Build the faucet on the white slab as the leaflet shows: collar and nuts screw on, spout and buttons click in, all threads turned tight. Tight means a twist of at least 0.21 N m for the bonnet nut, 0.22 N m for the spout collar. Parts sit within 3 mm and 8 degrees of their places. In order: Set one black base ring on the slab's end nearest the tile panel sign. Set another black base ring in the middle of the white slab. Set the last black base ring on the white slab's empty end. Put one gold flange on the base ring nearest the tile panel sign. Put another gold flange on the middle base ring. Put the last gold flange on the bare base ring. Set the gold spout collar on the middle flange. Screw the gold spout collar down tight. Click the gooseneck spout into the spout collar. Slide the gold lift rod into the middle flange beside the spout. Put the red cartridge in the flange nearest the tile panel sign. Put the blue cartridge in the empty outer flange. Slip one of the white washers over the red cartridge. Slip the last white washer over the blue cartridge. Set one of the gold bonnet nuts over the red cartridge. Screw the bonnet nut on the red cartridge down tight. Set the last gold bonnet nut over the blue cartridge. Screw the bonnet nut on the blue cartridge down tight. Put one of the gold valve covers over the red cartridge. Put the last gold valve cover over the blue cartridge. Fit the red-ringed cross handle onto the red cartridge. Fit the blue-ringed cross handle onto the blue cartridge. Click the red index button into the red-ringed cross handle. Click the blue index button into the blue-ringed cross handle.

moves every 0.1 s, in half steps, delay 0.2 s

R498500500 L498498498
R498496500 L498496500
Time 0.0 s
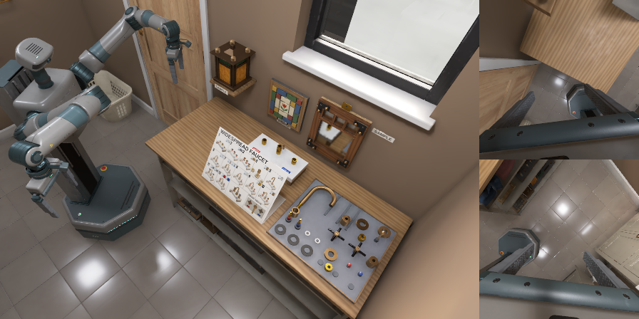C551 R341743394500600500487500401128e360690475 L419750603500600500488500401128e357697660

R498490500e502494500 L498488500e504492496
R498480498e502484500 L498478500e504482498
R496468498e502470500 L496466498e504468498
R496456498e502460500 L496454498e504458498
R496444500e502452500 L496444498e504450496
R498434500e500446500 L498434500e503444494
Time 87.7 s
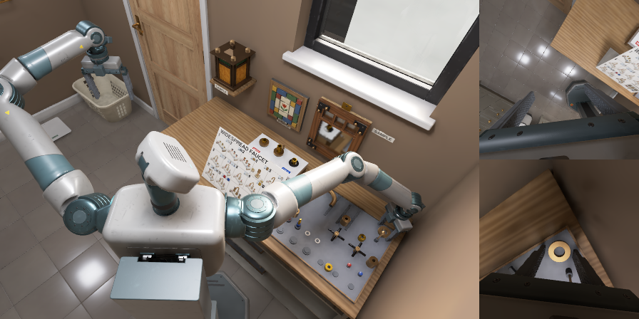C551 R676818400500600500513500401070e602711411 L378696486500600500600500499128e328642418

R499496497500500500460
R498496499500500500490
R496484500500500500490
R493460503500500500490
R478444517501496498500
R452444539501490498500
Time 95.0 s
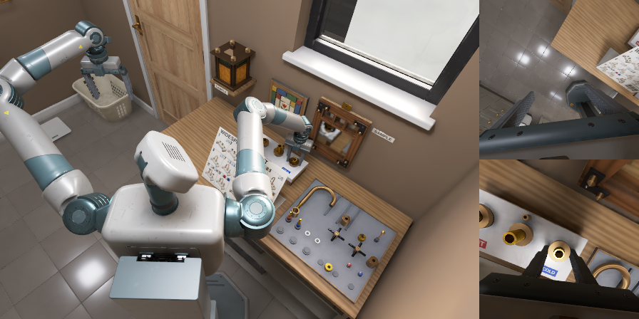C551 R578802490500600500590500457060e514688457 L377696486500600500600500499128e327642418

R500494496
R500474493
R500452488500502500500
R499446464500514500500e486452496
R497454432500526500500e482452496
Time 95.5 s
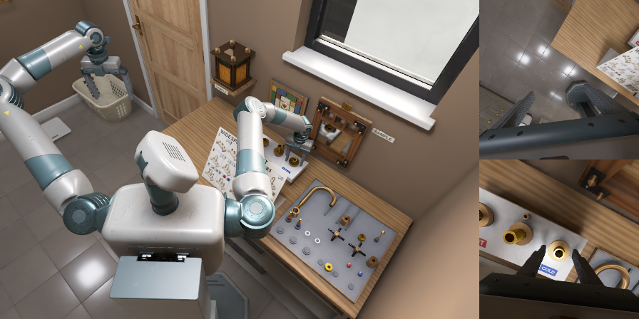C551 R578799490500600500590500457068e513687457 L377696486500600500600500499128e327642418

R494470397500540500500e480452495
R494482374500548500500
R493490359500554500500
R492494354500554500500
R492494351499556502500
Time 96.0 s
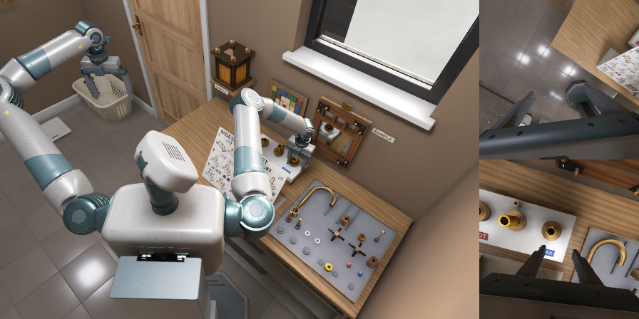C551 R577793475501600500579500439068e510678456 L377696486500600500600500499128e327642418

R493494352499556502500
R493496352499556502500e520482498
R493500352497556501500e526488500
R491514355497554501500
R493528364497550501500
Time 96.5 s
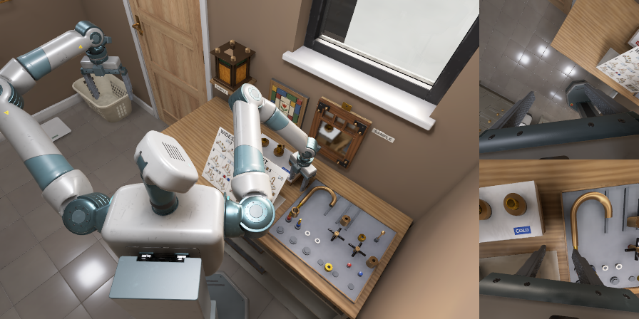C551 R575793446500600501551501414068e510672456 L377696486500600500600500499128e327642418

R495548391498540499500
R497560422498528499500
R497558456
R499544478e501554506
R501524491e493536503
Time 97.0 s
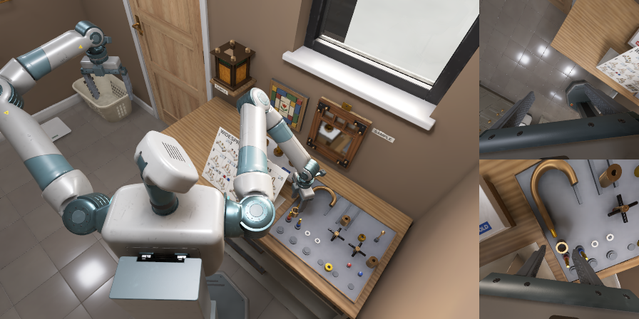C551 R574800424501600500524500403068e517677457 L377696486500600500600500499128e327642418

Re492520502
hold
hold
hold
hold
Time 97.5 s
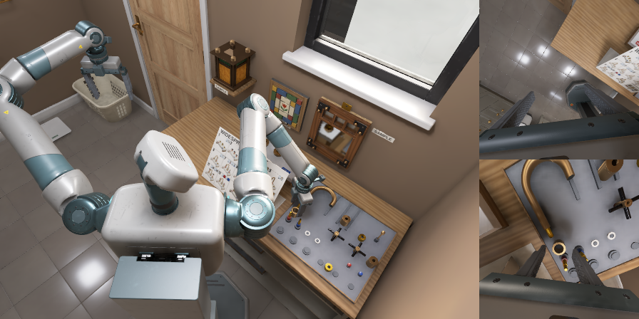C551 R573804423501600500522499403068e517684457 L377696486500600500600500499128e327642418

R501518498502500501484
R501538498e492552502
R502552497e480578502
R502552497e477580500
R501536498e484552499
hold
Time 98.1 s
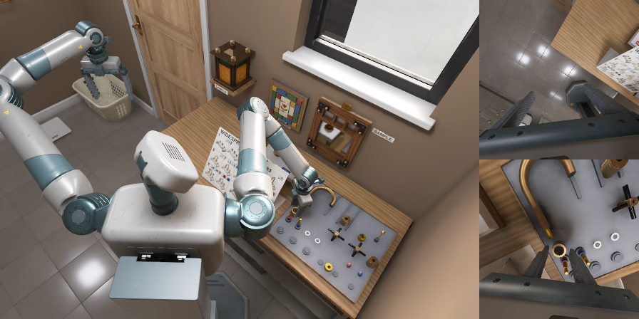C551 R574810423500600500522500403052e515694458 L377696486500600500600500499128e328643418

hold
hold
hold
hold
R501500498500500500460
R502500497500500500460
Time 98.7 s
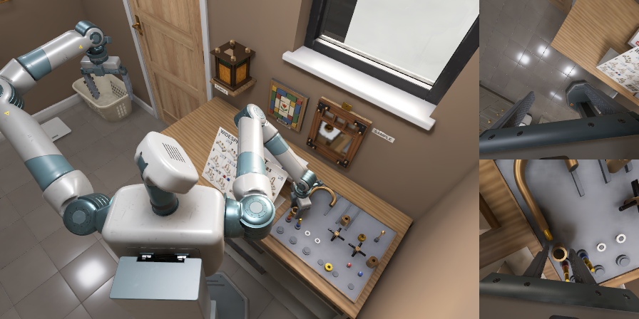C551 R574814423500600500522500403052e515697457 L377696486500600500600500499128e328643418

R502498497500500500462
hold
R501480498
R501448498
R500400500
R500352500
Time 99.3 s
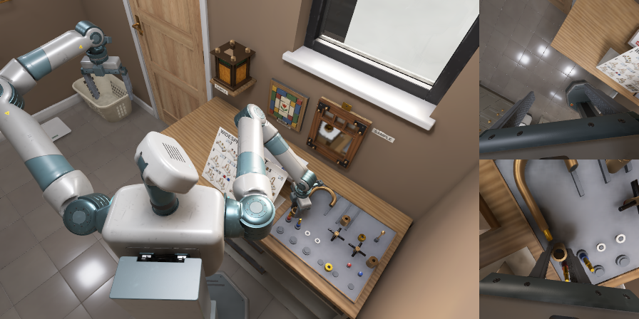C551 R574813423500600500522500403038e515697457 L377696486500600500600500499128e328643418

R499322502500492500500
R497316508499478502500
R496326518499452502500e452356468
R493340534499422502500e443370462
R493352545500398500500e438386459
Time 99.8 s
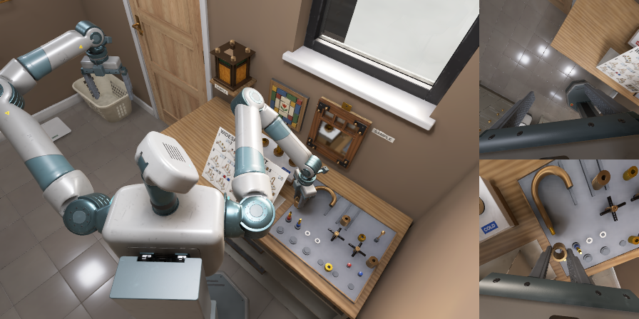C551 R574787423500600500526500403038e510674456 L377696486500600500600500499128e328643418

R492360554500384500500e438400456
R492378554500380500500e447414457
R489400555500378500500e456428461
R491432553500378500500e468446468
R492460554500378500500e482462477
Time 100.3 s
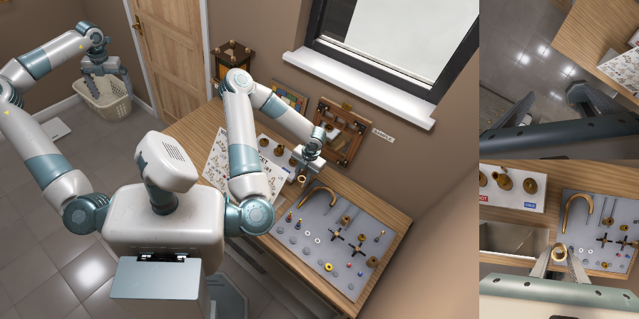C551 R572758432500600500579500439038e499651448 L377696486500600500600500499128e328642418

R492486554500378500500e492476486
R492502554500378500500e500486493
R492512554502378501500e505492496
R492518554502378501500e510494499
R492522554502378501500e513496501
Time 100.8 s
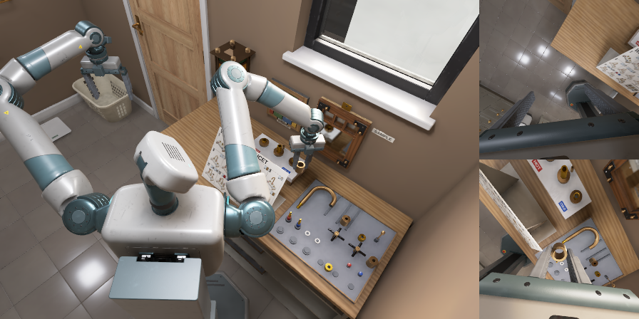C551 R570749443500600499599500517038e495642443 L377696486500600500600500499128e328642418

R489524555502378501500e515496502
R491526556502376501500e520498503
R491524556503376499500e518498502
R492524554503378499500e522498502
R491524553501378498500e524498503
